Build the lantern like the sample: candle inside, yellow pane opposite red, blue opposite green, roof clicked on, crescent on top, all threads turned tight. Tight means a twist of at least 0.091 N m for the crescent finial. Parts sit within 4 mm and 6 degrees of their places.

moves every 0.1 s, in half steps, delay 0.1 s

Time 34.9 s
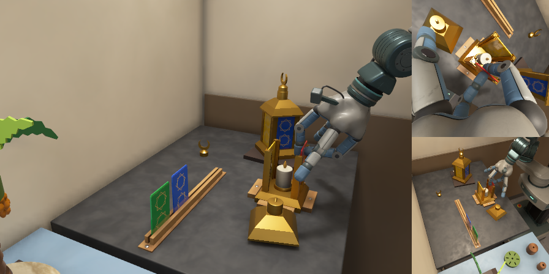C521 R557576412456587521543500590160t500387647i519500659m500612647r508500642e647483408

R502520501e490500492
R500510500e494500493
hold
hold
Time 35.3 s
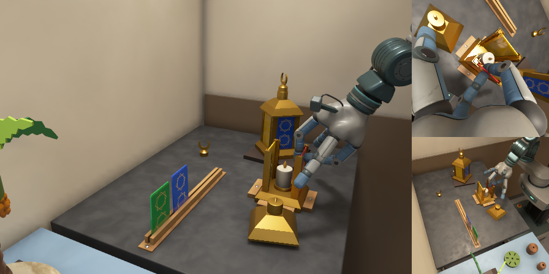C521 R557579412455587521543500590160t500387647i520500659m500612647r508500642e645483406

hold
Ri509500499r501500498
hold
Ri509500499r501500497
Ri511500500r500500499
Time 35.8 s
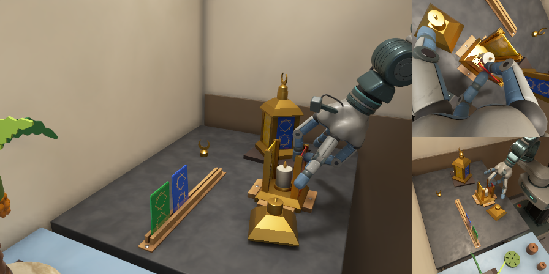C521 R557579412455587521543500590160t500387647i525500658m500612647r509500641e645483406

Ri511500501r500500501
Rr499500502
Ri504500500
hold
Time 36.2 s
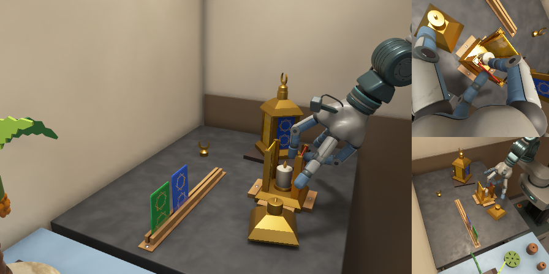C521 R557579412455587521543500590160t500387647i537500658m500612647r509500641e645482406

hold
R503486499
R505470498
R503450499
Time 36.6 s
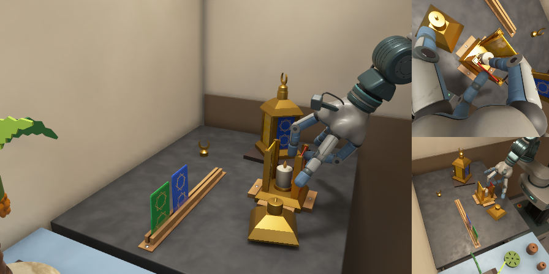C521 R557577412455587521543500590160t500387647i538500658m500612647r509500641e646483406

R492440497i501500500
R465444485
R434456471
R410480461
